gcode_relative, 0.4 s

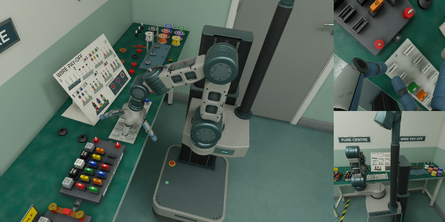R 228 -335 101, -1 -27 -96, -100 0 1, 19, tips 0 -19 157, 121 0 140, 0 19 157, -122 0 140. Base. Camera 839 -46 869, -70 -14 -70, -24 97 5

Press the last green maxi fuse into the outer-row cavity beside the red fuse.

G91 G1 X-86.2 Y17.6 Z-11.0 A-0.2 B-0.5 C0.3 S20.0
M100 (index) 1.4 0.0 -0.6
